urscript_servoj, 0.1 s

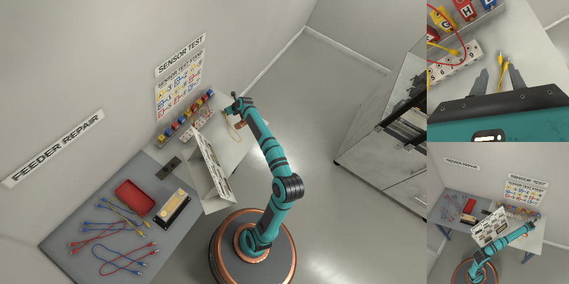R joints 35 8 94 12 49 153, 724 -422 79, 50 -15 -85, -24 -97 3, 44. Camera 302 538 1339, 22 -48 -85, -77 -62 15
servoj([0.6124, 0.1373, 1.6419, 0.2172, 0.8475, 2.6619])
rq_move(154)

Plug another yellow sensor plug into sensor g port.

servoj([0.6145, 0.1621, 1.6487, 0.1955, 0.8439, 2.7437])
